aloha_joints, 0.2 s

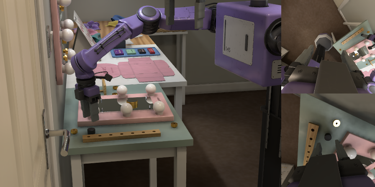R joints 95 14 54 50 -36 -86 34, 632 -174 70, -7 -3 -100, 33 -94 0, 47. L joints 154 40 59 99 94 123 -146, 420 180 454, 0 0 -100, 46 -89 0, 94. Torso joints 766. Base. Camera 968 1364 662, -31 -90 -31, -94 33 -2
[2.686, 0.699, 1.023, 1.721, 1.646, 2.142, -2.551, 1.00, 1.665, 0.247, 0.940, 0.866, -0.634, -1.505, 0.589, 0.50, 0.766, 0.000, 0.000, 0.000]

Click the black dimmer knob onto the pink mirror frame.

[2.685, 0.698, 1.023, 1.720, 1.646, 2.142, -2.551, 1.00, 1.609, 0.223, 0.930, 0.813, -0.649, -1.466, 0.554, 0.50, 0.765, 0.000, 0.000, 0.000]
